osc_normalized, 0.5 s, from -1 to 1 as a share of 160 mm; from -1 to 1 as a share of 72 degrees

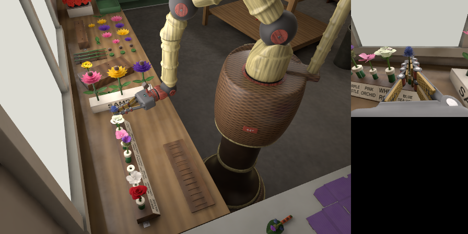R 285 -592 972, 77 -63 -9, -64 -77 0, 2. Base. Camera 936 -107 1772, -65 -21 -73, -30 95 0

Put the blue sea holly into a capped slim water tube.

[-0.003, 0.001, -0.058, 0.000, 0.000, 0.000, 1.00, 0.000, 0.000, 0.000]
